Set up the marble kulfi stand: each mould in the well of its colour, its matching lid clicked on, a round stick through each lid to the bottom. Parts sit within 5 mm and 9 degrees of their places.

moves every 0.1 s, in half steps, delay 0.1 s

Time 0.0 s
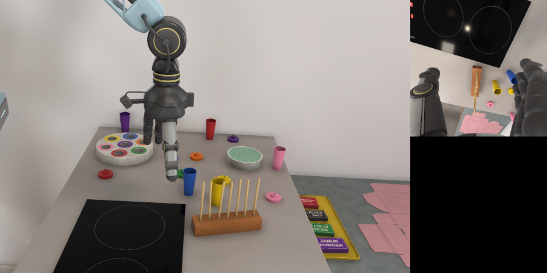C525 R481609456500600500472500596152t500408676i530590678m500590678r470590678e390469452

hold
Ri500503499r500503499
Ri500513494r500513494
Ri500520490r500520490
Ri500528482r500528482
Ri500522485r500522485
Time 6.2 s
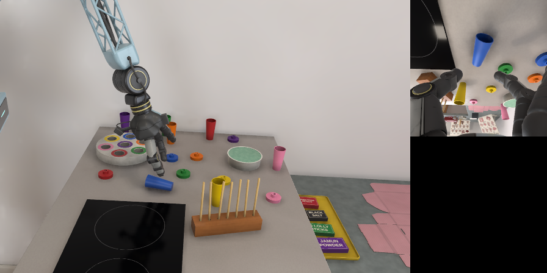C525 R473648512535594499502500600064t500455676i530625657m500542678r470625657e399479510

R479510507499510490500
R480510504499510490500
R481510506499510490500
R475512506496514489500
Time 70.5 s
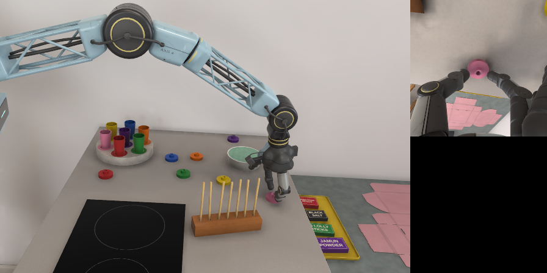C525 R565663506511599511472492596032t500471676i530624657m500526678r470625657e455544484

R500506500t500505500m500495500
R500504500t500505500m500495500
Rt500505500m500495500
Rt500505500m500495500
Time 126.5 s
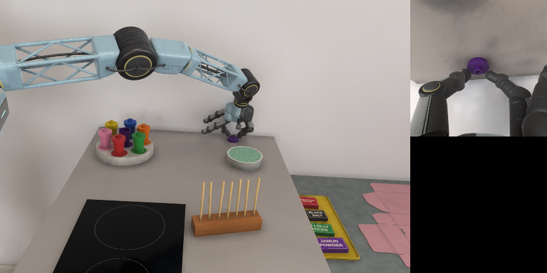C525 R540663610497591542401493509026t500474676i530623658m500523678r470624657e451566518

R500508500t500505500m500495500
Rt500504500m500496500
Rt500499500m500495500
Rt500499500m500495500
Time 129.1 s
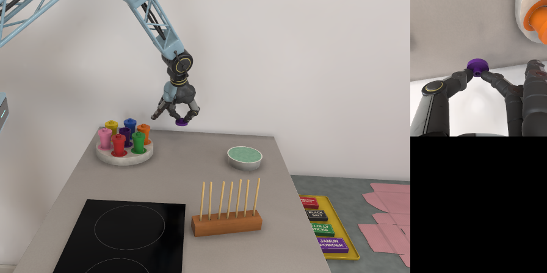C525 R479638587507591541403496526015t500477676i530605672m500515677r470596675e424493491

R407476465498506501500t500507497m500493497e439442486
R409476464499506503500t500505499i500503498m500496499r500501500e439444486
R409476464501506502500t500505498i500504497m500495498r500504498
R409478464500506500500t500506498m500493498
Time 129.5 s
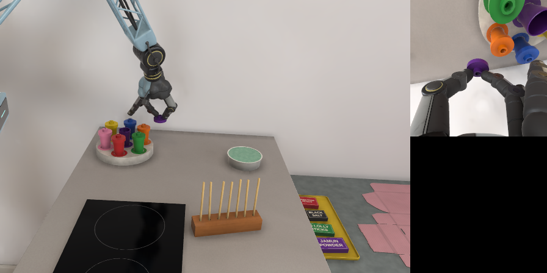C525 R459632579509591541405496531015t500477676i530607671m500515678r470596676e410480488

R408484463498506501500t500505498m500494498r500503498
R409494464498506501500t500506498m500493498r500502499
R424516472498506501500t500505498m500494498r500500501
R443536479498504501500m500495498r500501500
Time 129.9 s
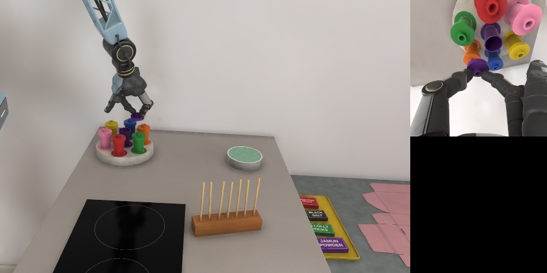C525 R439630571512591540407497536015t500477676i530606672m500515678r470599674e398472487

R467542488501502502500t500504499i500506496m500496499r500502499
R486534494501502502500i500507495r500504497
R497518497i500507495r500506497
Ri500505496r500505497
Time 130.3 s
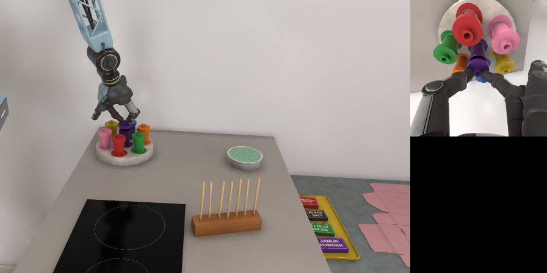C525 R433638569513591540407496538016t500477676i530609669m500516678r470602673e401475490

hold
hold
R502504499497500503500
R503510501496500506500i500506496m500495498r500502499
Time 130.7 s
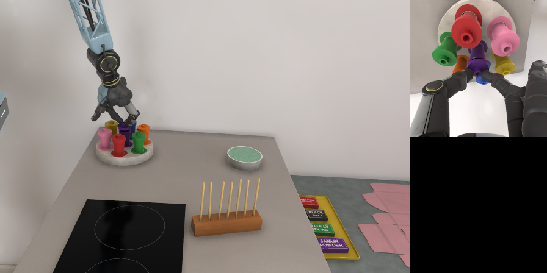C525 R433639569512591539407496538015t500477676i530609670m500516678r470606671e401475491

R503514501
R500514500
R498514501
R498514501
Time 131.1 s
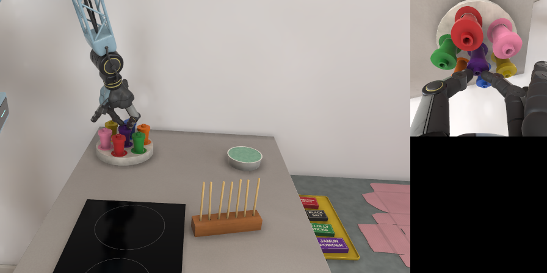C525 R433641569510592538407495538015t500477676i530613667m500515678r470607670e404477492

R500516500
R500520500t500504498m500495498r500499501
R501524502t500505498i500499500m500494498r500497502
R499528504r500496502
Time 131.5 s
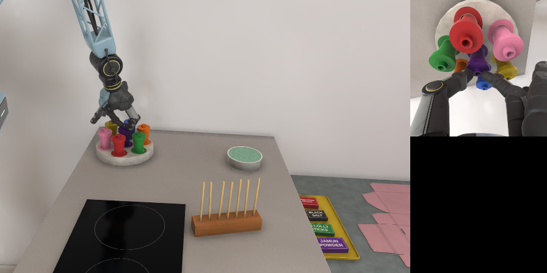C525 R433643569511592538407496538015t500477675i530614666m500515677r470607670e404477494

R499528503r500497501
R499526503i500504497r500500499
R499518503r500503499
R498510501i500507495r500503499
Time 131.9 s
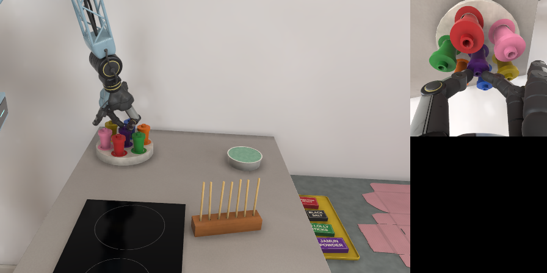C525 R433643569512592538407496538015t500477675i530608670m500516676r470604671e404477494

R497504499r500502499
R497500499
hold
Rr500501499
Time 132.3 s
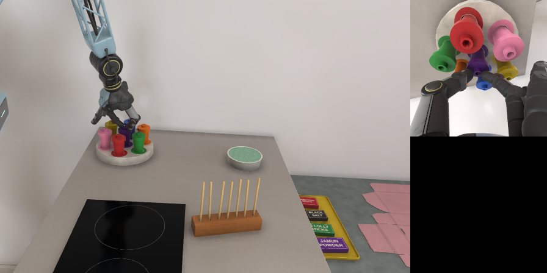C525 R433643569511592538407495538015t500477675i530611668m500515677r470607670e404477493

hold
R500500500501500502500
hold
hold
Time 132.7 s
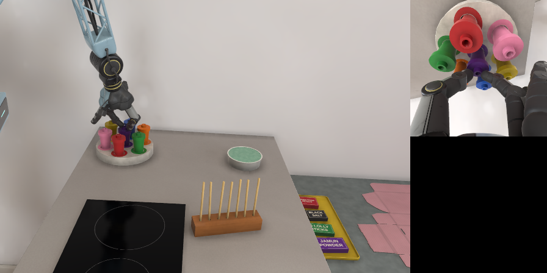C525 R433642569510592538408495538015t500477676i530612668m500515677r470607669e404477493

Rt500504499i500502499m500495499r500499501
R500498500t500501500i500501500m500498500
Rt500499500m500501500r500499500
Rr500500499
